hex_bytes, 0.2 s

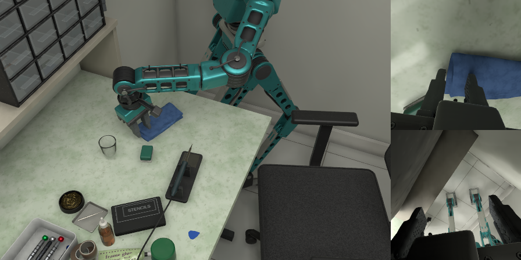R -310 677 1207, 0 100 0, -36 0 93, 94. L -168 920 880, 11 99 12, 69 -16 70, 31. Camera 1710, 0 73 69, 100 1 0

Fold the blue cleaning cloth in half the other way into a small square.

8008008008008008000007F77E58B6800800800AC6
